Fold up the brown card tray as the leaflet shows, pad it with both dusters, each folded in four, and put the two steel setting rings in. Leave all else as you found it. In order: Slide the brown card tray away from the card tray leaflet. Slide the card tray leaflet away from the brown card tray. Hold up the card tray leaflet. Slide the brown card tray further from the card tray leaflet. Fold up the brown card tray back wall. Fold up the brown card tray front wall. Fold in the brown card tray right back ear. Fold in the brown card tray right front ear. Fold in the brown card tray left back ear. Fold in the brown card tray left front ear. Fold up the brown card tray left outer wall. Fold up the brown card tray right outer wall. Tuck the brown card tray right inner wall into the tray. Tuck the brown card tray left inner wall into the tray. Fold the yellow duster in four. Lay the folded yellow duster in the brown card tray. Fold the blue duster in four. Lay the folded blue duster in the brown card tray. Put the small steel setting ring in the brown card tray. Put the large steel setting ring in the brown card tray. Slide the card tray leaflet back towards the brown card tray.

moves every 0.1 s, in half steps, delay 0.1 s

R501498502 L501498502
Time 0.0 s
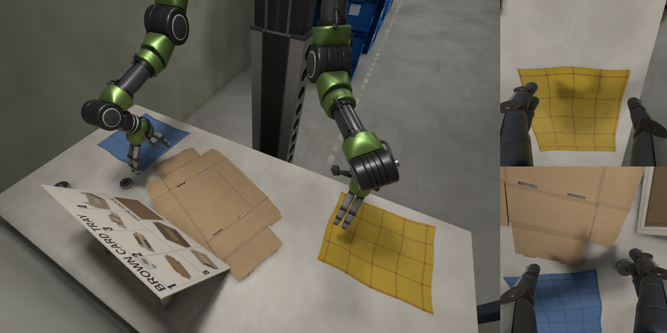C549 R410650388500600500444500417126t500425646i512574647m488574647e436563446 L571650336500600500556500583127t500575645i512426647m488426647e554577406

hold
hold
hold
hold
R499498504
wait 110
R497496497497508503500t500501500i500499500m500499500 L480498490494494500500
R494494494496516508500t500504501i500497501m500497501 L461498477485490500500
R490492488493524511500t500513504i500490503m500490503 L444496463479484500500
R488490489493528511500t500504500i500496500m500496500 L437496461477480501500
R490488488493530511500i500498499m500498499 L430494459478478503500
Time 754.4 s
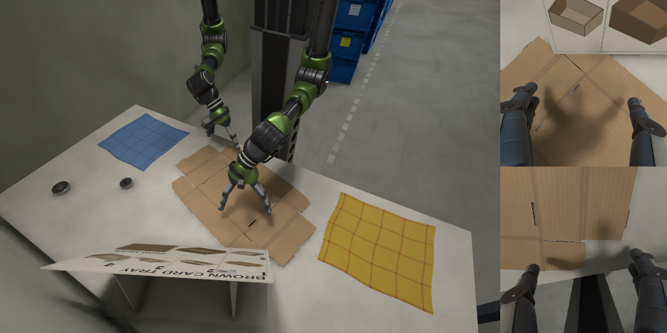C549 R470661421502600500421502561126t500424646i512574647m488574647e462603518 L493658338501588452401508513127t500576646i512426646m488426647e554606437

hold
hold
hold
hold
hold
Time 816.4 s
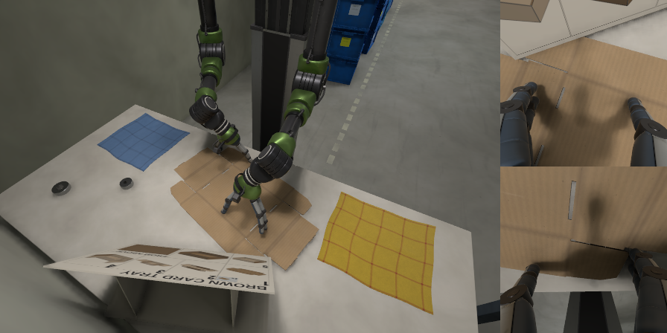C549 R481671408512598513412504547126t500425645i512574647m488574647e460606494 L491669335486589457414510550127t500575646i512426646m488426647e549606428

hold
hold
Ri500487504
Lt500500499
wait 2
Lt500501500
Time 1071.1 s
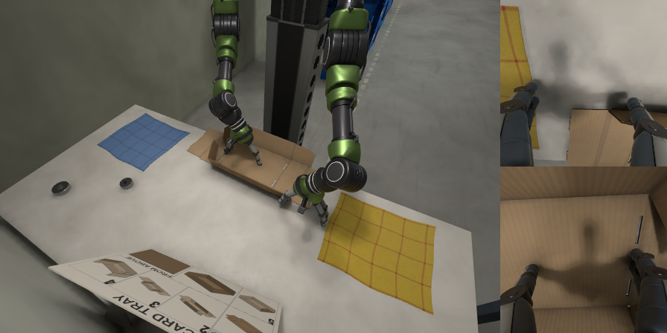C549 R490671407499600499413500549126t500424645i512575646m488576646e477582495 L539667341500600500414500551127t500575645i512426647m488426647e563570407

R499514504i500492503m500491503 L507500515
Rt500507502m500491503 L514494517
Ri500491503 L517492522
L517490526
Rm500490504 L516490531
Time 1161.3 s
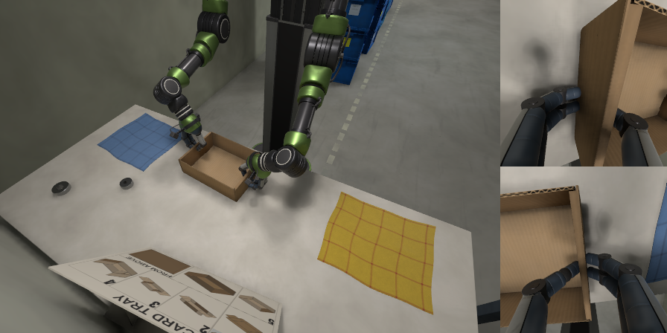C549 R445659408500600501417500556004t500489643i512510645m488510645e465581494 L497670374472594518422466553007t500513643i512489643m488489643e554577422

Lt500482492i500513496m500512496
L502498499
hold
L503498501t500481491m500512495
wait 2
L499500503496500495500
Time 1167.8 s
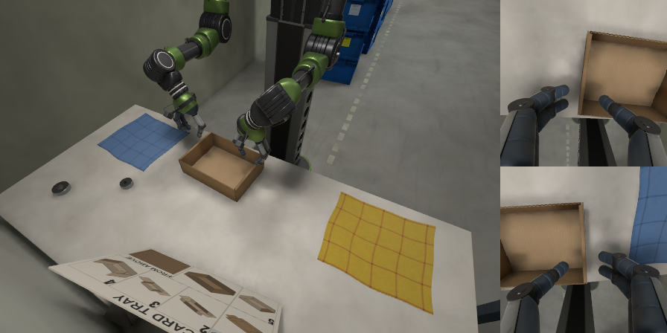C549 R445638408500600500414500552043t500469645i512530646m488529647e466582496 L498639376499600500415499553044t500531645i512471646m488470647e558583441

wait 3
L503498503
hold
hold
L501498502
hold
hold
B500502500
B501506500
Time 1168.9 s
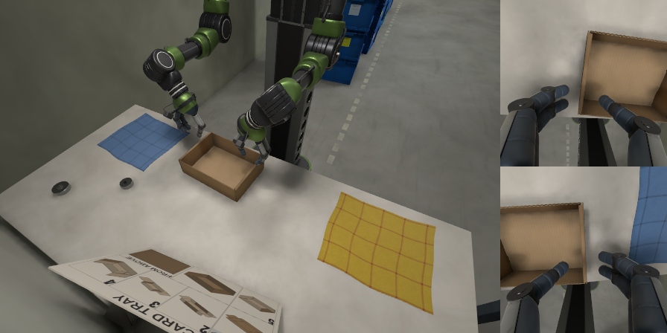C549 R445638408500600500414500552043t500469645i512530646m488530647e467582496 L499639376499600500415499553044t500531645i512471646m488470647e559583441

B503513500
B504521500
B506528500
B507535500
B508541500
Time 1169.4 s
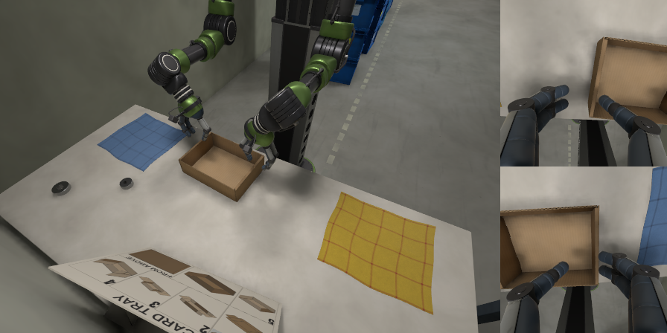C549 R453638400500600500414500552043t500469645i512530646m488530647e475582487 L507639367499600500415499553044t500531645i512471646m488470647e567583432

B509547500
B510552500
B511556500
B512560500
B513564500
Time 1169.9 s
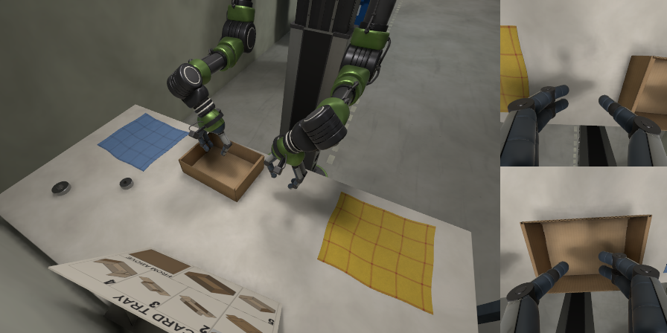C549 R473638380500600500414500552043t500469645i512530646m488530647e495582467 L527638347499600500415499553044t500531645i512471646m488470647e587583412

B513567500
B514569501
B514570501
B514570500
B513569500
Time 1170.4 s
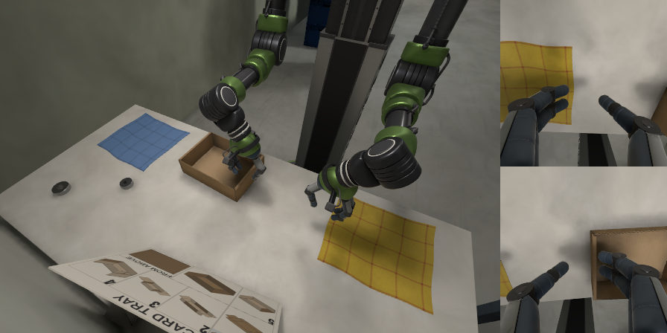C549 R500638353500600500414500552043t500469645i512530646m488530647e521582441 L553639320499600500415499553044t500531645i512471646m488470647e613583386

B513568500
B513566500
B513564500
B512560500
B511556500
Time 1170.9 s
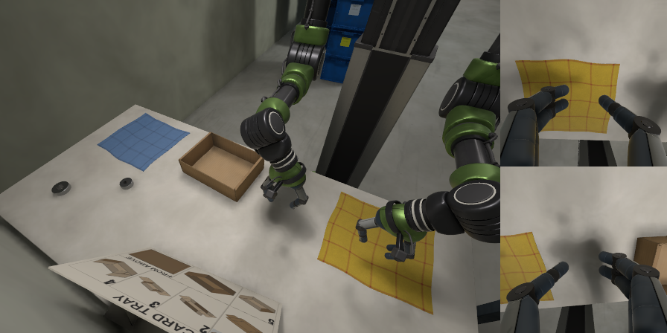C549 R524638328500600500414500552043t500469645i512530646m488530647e545582416 L578639295499600500415499553044t500531645i512471646m488470647e638583361

B510551500
B510546500
B508540500
B507534500
B505527500
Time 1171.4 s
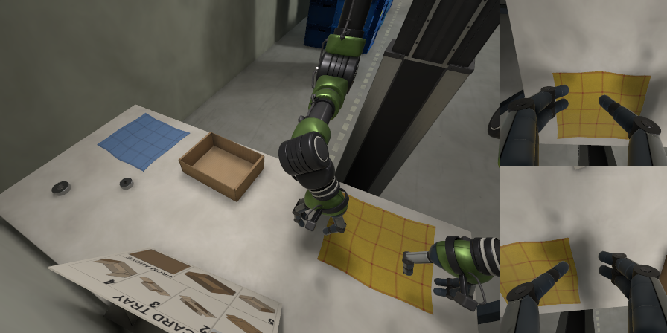C549 R541638311500600500414499552043t500469645i512530646m488530647e562582399 L595639278499600500415499553044t500531645i512471646m488470647e654583344

B504520500
B502513500
hold
hold
hold
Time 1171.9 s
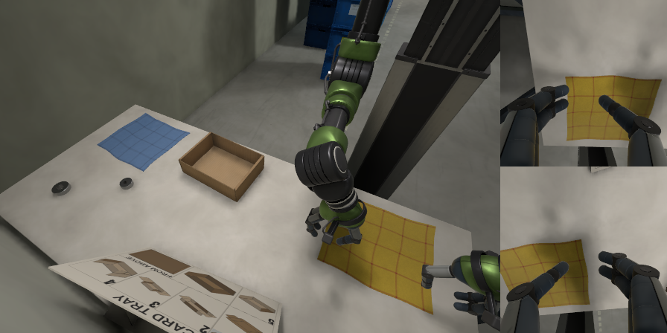C549 R545638307500600500414500552043t500469645i512530646m488530647e566582395 L599639274499600500415499553044t500531645i512471646m488470647e658583339

R514524498 L506524506500498500500
R532550488500498500500 L516550505500496500500
R545570482 L523568507
R545570482500496500500 L523568505500496500500
R539566485 L521564506499494498500
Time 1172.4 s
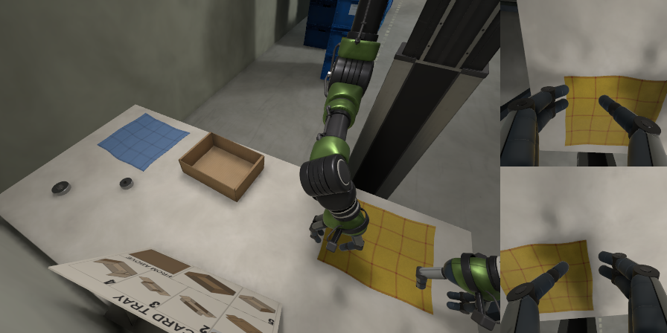C549 R551648304500600501414499551043t500469645i512530646m488530647e567581393 L602648275499600501414499551044t500531645i512471646m488470647e660584341

R534560489 L517560507497494499500
R529556493497498499500 L515554508497494499500
R525550494 L513550508
R519546494498496501500 L510544505500494500500
R513540496 L508540504
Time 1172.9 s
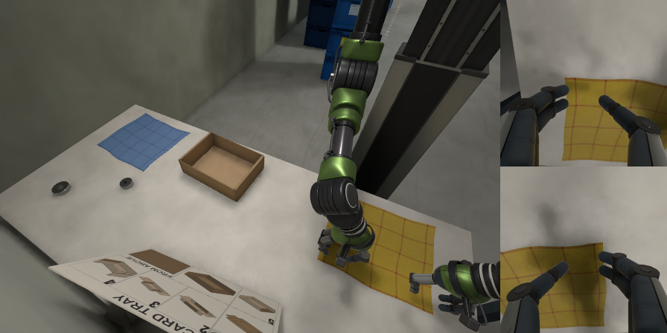C549 R557661302500600500413500549043t500469645i512530646m488530647e568580390 L605661276500600500412500547044t500531645i512471646m488470647e661584342

R508534499 L503534501
R503530501 L501530502
R501526502 L501526504
R501524502 L501524504
R501522502 L501522502
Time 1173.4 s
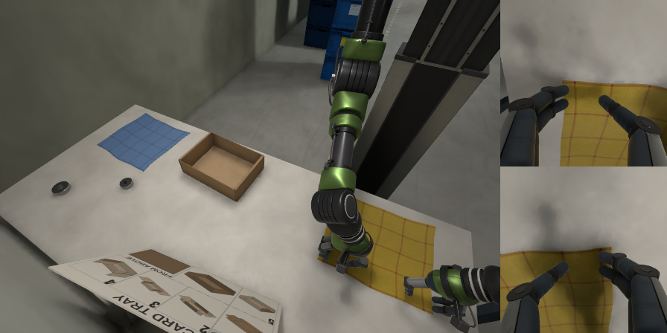C549 R558667302500600500412500548043t500469645i512530646m488530647e567579387 L605667277500600500411500546044t500531645i512471646m488470647e660584341

R501520502 L501520502
R501516502 L500516500
R501512502 L501510502
L501506502
hold
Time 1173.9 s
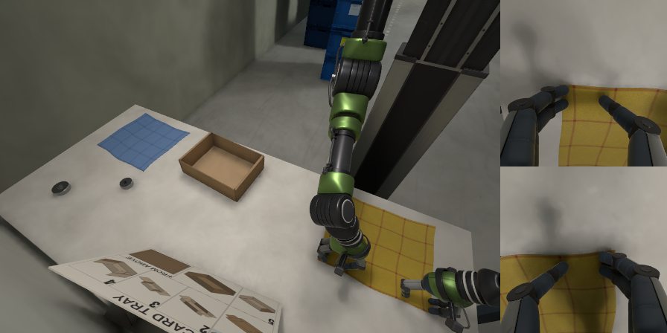C549 R558671301500600500412500548043t500469645i512530646m488530646e567578385 L605671276500600500411500546044t500531645i512471646m488470646e659583339

hold
Li500499500
Rm500501500
hold
Rt500505499i500496499m500496499 L499502503t500495500i500503500m500504500
R503502501t500510498i500492499m500492499 L497502505t500490498i500507499m500507499
R504502501t500513497i500490498m500490498 L495502506t500487497i500510498m500510498
R506502500t500512497i500491498m500491498 L495502506t500488497i500510498m500510498
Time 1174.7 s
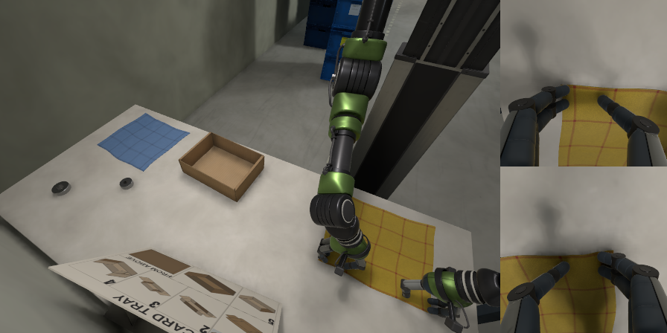C549 R558671301500600500412500548033t500475644i512525646m488525646e567578384 L605671277500600500411500546033t500525644i512475646m488475646e659583339

R506500500t500509498i500492499m500492499 L495500506t500491498i500509499m500508499
R506498500t500506499i500494499m500493499 L495498506t500494498i500507499m500507499
R506498500t500505500i500495500m500494500 L495498506t500495499i500506499m500506499
R506498500t500493504i500503503m500503503 L495498504t500508504i500495503m500495503
R506498498t500495503i500503502m500504502 L495498504t500504503i500498502m500497502
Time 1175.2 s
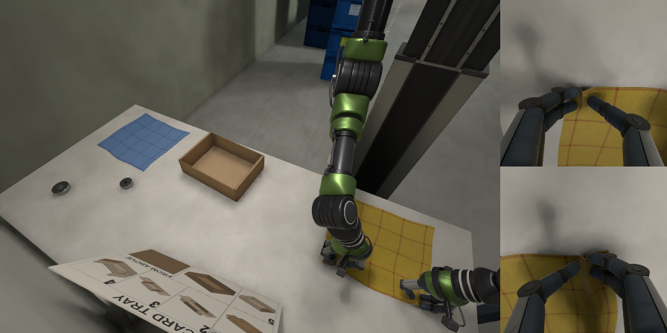C549 R560671301500600500412500548010t500487642i512515644m488514644e567578384 L604671277500600500411500546010t500513641i512486644m488486644e659583339

R506498498t500494503i500504502m500504502 L495498504t500506503i500495502m500495502
R506502498t500502500i500499500m500499500 L495500506t500498500i500501500m500501500
R506502500t500507498i500495499m500494499 L495500506t500493498i500506499m500506499
R506502500t500511496i500491497m500491497 L495500506t500489496i500509497m500509497
R506500500t500510496m500492497 L495500504t500490497i500508498m500508498
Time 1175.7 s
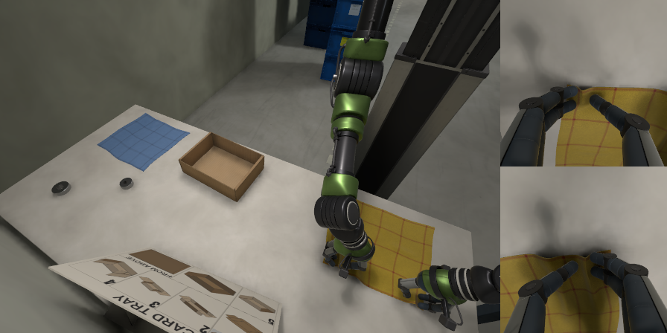C549 R561671300500600500413500548014t500485644i512516646m488516646e567578384 L603671278500600500411500546015t500516644i512484646m488484646e658583339

R506500498i500494498m500494498 L495500504i500506499m500506499
R506498498t500504499m500496499 L493498504t500496499i500504499m500504499
R508498498i500497500m500497500 L494498506t500497499i500504499m500504499
R508498498m500497500 L492498507t500496499i500504499m500504499
R506498498t500503500i500497500
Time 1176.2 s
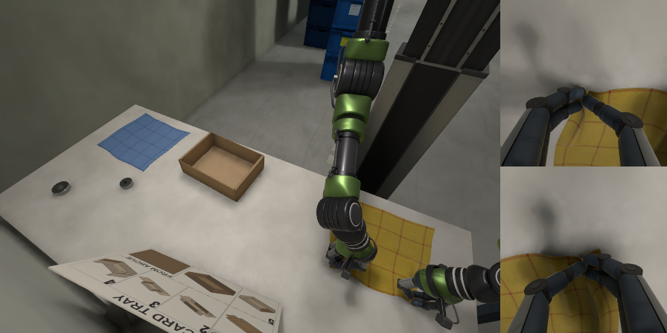C549 R562672300500600500412500548000t500494641i512508644m488508644e568578383 L601671279500600500411500546000t500506641i512493644m488492644e658583339

Ri500497499m500496499
Rt500504499i500496499 Lt500496499i500504499m500504499
Rt500505498m500495499
Lm500505499
Ri500495498 Lt500495498i500505498
Rm500495498
Ri500495499 Lt500494498m500505498
R501498502 L501498502
R499492504496500501500 L501490504494498500500
R496482508491500505500t500506498i500495498m500495498 L505482503487498500500i500506498m500506498
